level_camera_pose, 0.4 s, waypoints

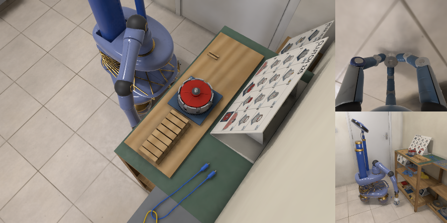R -264 1795 622, -1 100 0, 91 1 -41, 26, tips 0 -22 145, 19 11 145, -17 8 144. Base. Camera 1838, -4 91 41, 100 5 0
R434949405499600500591501459026t500500500i500500500m500500500 B500500500

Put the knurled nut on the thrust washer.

R434912405499600501600501494011t499510496i493493497m509492495
